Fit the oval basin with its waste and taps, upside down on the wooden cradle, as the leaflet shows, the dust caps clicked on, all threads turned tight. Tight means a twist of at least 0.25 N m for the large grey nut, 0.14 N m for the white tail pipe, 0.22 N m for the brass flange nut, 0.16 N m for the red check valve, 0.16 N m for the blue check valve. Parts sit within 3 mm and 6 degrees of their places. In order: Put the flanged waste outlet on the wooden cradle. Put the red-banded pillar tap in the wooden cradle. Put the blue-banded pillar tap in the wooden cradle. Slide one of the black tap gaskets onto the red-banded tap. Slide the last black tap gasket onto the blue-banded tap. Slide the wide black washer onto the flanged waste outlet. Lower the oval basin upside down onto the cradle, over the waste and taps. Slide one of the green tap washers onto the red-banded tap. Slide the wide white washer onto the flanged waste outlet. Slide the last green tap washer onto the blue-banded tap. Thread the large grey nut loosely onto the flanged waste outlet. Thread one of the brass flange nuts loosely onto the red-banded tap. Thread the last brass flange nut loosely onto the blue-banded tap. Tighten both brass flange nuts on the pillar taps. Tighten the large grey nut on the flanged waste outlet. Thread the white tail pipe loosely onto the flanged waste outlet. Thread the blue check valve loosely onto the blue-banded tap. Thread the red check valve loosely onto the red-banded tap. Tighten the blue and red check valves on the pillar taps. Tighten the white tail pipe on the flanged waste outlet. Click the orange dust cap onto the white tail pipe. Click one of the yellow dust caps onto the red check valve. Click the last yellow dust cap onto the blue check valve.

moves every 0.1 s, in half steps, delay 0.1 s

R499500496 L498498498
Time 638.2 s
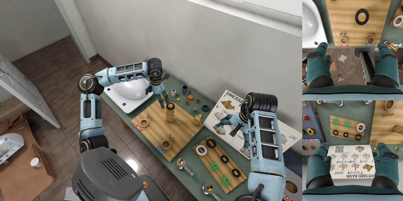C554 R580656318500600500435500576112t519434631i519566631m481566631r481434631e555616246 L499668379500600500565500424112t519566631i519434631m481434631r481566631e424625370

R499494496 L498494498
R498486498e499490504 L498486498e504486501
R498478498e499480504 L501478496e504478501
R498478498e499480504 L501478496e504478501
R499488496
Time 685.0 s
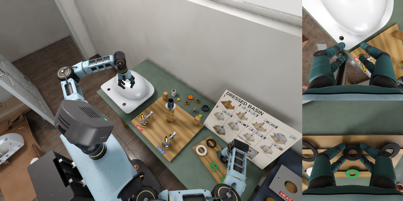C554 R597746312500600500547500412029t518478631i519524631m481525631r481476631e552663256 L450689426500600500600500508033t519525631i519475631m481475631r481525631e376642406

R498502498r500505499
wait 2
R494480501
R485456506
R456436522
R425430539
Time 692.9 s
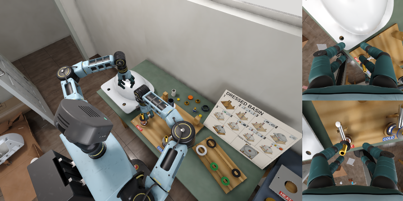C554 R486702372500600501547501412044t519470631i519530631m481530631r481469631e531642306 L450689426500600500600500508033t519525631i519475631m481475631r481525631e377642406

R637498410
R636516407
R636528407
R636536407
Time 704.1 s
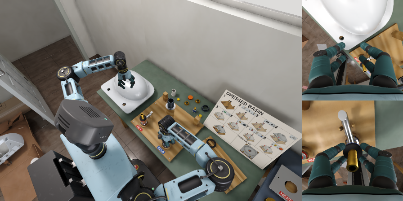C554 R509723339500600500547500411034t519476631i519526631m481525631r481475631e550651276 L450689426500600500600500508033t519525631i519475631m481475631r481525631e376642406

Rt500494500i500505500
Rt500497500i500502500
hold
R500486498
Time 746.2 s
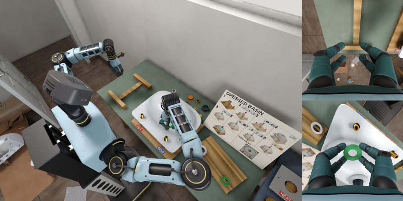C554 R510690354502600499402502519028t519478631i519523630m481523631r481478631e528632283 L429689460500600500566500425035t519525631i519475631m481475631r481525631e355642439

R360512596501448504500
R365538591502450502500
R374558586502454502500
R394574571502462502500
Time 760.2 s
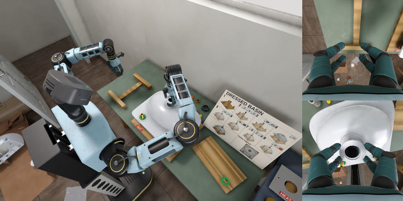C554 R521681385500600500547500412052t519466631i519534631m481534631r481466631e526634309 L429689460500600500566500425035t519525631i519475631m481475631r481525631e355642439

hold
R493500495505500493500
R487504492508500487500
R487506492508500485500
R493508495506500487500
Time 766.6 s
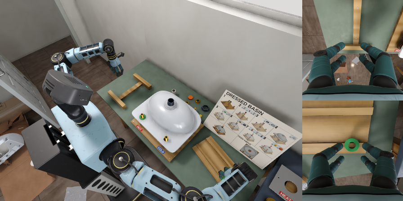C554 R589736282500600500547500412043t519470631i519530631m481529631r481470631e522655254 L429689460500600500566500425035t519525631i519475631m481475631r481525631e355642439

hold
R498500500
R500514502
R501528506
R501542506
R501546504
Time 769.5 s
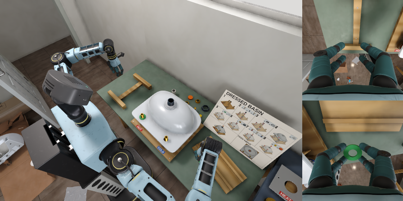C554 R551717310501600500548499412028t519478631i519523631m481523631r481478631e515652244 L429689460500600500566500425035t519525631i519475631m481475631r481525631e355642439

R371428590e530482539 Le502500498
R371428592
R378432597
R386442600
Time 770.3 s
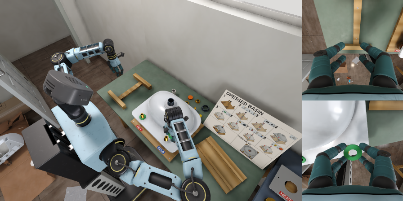C554 R515703339501600499547499412028t519478631i519523631m481523631r481478631e526647264 L429689460500600500566500425035t519525631i519475631m481475631r481525631e355642439

R480532499
R490520498
hold
hold
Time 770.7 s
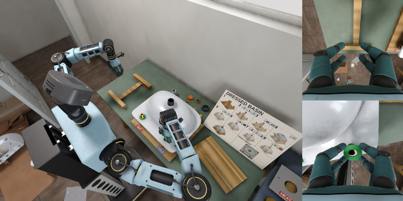C554 R511708339500600500547500412028t519478631i519523631m481523631r481478631e527648265 L429689460500600500566500425035t519525631i519475631m481475631r481525631e355642439

R498502498
hold
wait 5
R501500496
hold
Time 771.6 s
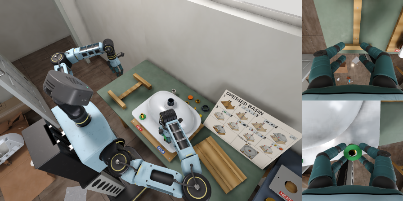C554 R511709339500600500548500412028t519478631i519523631m481523631r481478631e527648265 L429689460500600500566500425035t519525631i519475631m481475631r481525631e355642439

hold
hold
R489504494506500489500
R481508491511500479500
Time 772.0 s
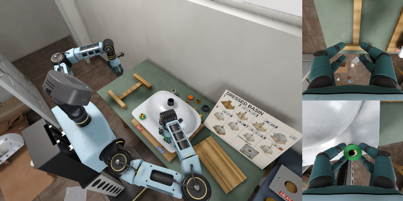C554 R511709339501600500547500412028t519478631i519523631m481523631r481478631e526648264 L429689460500600500566500425035t519525631i519475631m481475631r481525631e355642439

R481510493514500478500
R488510496511500481500
hold
R504506501
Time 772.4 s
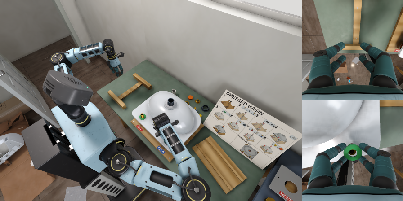C554 R509711339512599507547500412028t519478631i519523631m481523631r481478631e526649263 L429689460500600500566500425035t519525631i519475631m481475631r481525631e355642439

R504506501500500502500
R502510500497500506500
R500516500494500511500
R502522498491500517500
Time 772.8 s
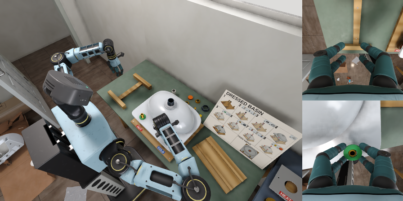C554 R509712339510599505547500412028t519478631i519523631m481523631r481478631e526649263 L429689460500600500566500425035t519525631i519475631m481475631r481525631e355642439

R502528498491500519500
R500530498492500515500
R500522498495500509500
hold
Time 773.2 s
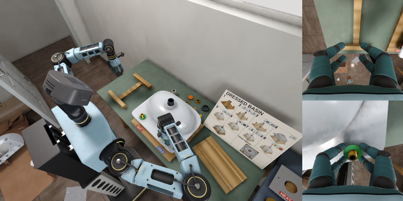C554 R509717339501600500547500412028t519478631i519523631m481523631r481478631e527651265 L429689460500600500566500425035t519525631i519475631m481475631r481525631e355642439

hold
hold
Rt500502500i500496499m500496499r500503499
Rt500501500i500499500m500499500r500501500
Rt500499500i500501500m500501500r500499500
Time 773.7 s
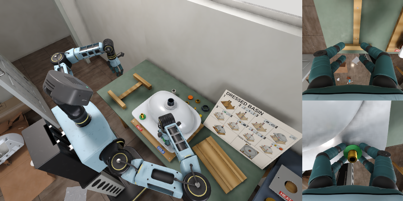C554 R509717339500600500547500412029t519478631i519523631m481523631r481477631e527651265 L429689460500600500566500425035t519525631i519475631m481475631r481525631e355642439

R498500498t500497500i500503500m500504500r500497500
Rt500495500i500505500m500505500r500495500
Rt500493500i500506500m500507500r500493500
Rt500495500m500504500r500495500
Rm500502500
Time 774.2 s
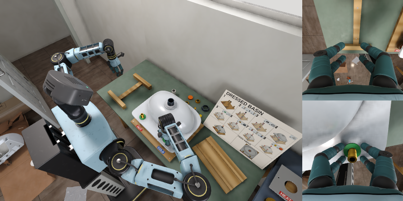C554 R509717339500600500547500412040t519472631i519528631m481529631r481472631e527651265 L429689460500600500566500425035t519525631i519475631m481475631r481525631e355642439

R500496498i500501500
R500482498
R500460498
R498436498
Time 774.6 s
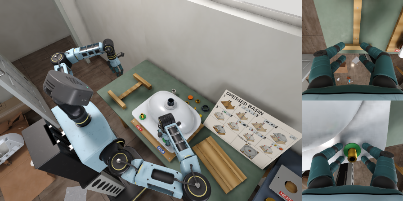C554 R510716339500600500547500412043t519470631i519529631m481530631r481470631e527650265 L429689460500600500566500425035t519525631i519475631m481475631r481525631e355642439

R498416500e498470498
R498402498e496462497
R500394498
R500400498
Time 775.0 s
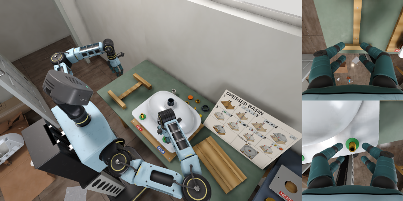C554 R509702339500600500547500412043t519470631i519529631m481530631r481470631e526645264 L429689460500600500566500425035t519525631i519475631m481475631r481525631e355642439

R500412500
R498442498
hold
R498490498
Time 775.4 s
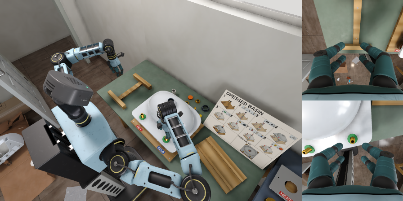C554 R510689339500600500547500412043t519470631i519529631m481530631r481470631e526642264 L429689460500600500566500425035t519525631i519475631m481475631r481525631e355642439

hold
hold
hold
B503499500
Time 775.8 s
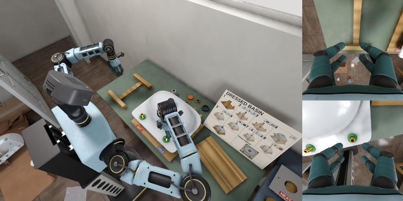C554 R509688339500600500547500412043t519470631i519529631m481530631r481470631e526641264 L429689460500600500566500425035t519525631i519475631m481475631r481525631e355642439

B511498500
B523496499
B534493499
B543491499
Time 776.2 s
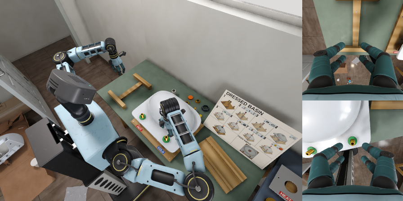C554 R516688343501600500547500412043t519470631i519529631m481530631r481470631e534641269 L436689464501600500566500425035t519525631i519475631m481475631r481525631e363642444

B549490499
B553489499
B553489499
B551490498
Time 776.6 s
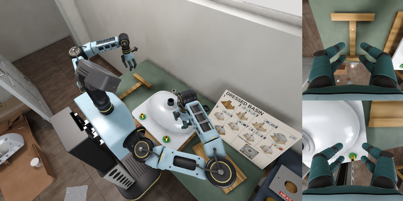C554 R538688354500600500547500412043t519470631i519529631m481530631r481470631e553642279 L457689475500600500566500425035t519525631i519475631m481475631r481525631e384642455

B545491498
B537492499
B527494500
B516497500
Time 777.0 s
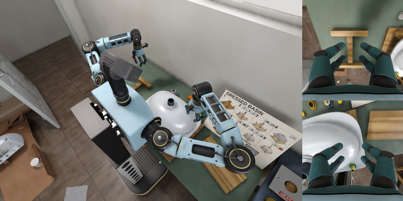C554 R553688362500600500547500412043t519470631i519529631m481530631r481470631e568641287 L473689483500600500566500425035t519525631i519475631m481475631r481525631e398642463

hold
hold
hold
hold
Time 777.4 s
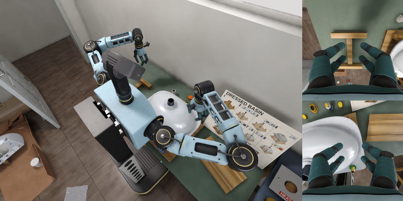C554 R553688362500600500547500412043t519470631i519529631m481530631r481470631e569641288 L473689484501600500566500425035t519525631i519475631m481475631r481525631e399642464

hold
hold
hold
hold
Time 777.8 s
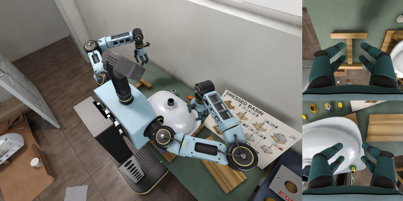C554 R553688362500600500547500412043t519470631i519529631m481530631r481470631e569642288 L474689484500600500566500425035t519525631i519475631m481475631r481525631e400642464

hold
hold
hold
R514496516500486500500
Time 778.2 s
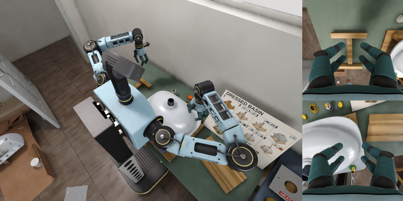C554 R553688362500600500547500412043t519470631i519529631m481530631r481470631e569641288 L474689484500600500566500425035t519525631i519475631m481475631r481525631e400642464

R527494534500468500500t500498500i500502500m500502500r500498500
R544488555500440500500
R558486572500418500500
R570482588502398500500
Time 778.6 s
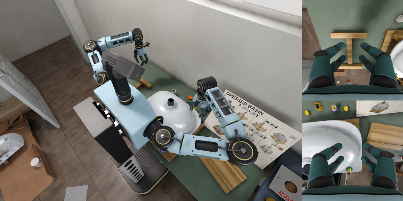C554 R560687370500600499570500428046t519469631i519531631m481531631r481469631e571641295 L473689484500600500566500425035t519525631i519475631m481475631r481525631e400642464

R580480601502386500500e514488595
R587478608502380498500
R588480611502378498500
R587494608502380498500
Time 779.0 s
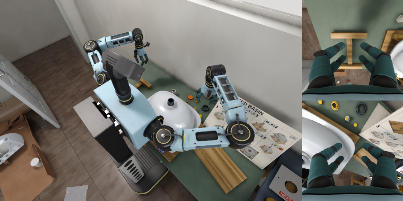C554 R574683388499600499599501487046t519468631i519531631m481531631r481469631e573639312 L474689484500600500566500425035t519525631i519475631m481475631r481525631e400642464

R581520603504388499500
R563566578504414499500
R543612551503442496500
R526644528503462496500
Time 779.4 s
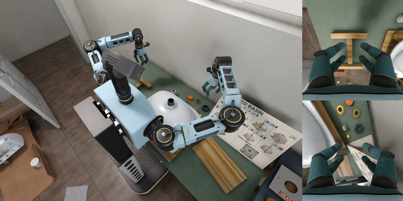C554 R585692402499600499592502539047t519468631i519531631m481531631r481469631e572643327 L473689484500600500566500425035t519525631i519475631m481475631r481525631e400642464

R519656519503472496500
R516658517502476498500
R514654516502478498500
R512640514502480498500
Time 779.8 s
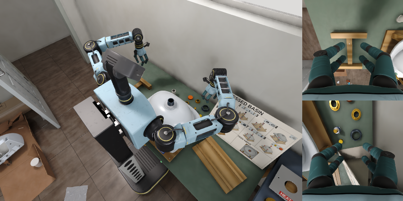C554 R588717406499600499585502553047t519468631i519531631m481531631r481468631e572654332 L473689484500600500566500425035t519525631i519475631m481475631r481525631e400642464

R510620512504484499500
R507590507502488498500
R506564503502492498500
R504538501
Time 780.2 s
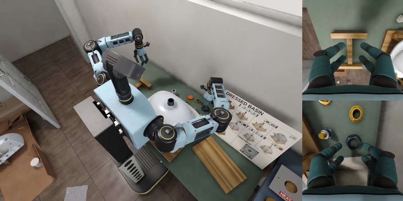C554 R590734408499600499580501559047t519468631i519531631m481531631r481469631e569662336 L473689484500600500566500425035t519525631i519475631m481475631r481525631e400642464

R502520500
hold
hold
hold
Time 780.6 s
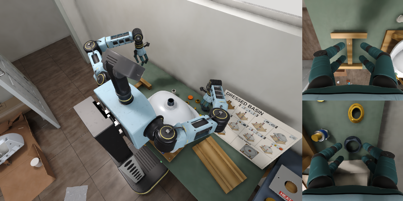C554 R590737408500600500580500560047t519468631i519531631m481531631r481469631e569663337 L473689484500600500566500425035t519525631i519475631m481475631r481525631e400642464

hold
R500506498500482500500
R500516500500468500500
R498534500500468500500
R498548498502476498500
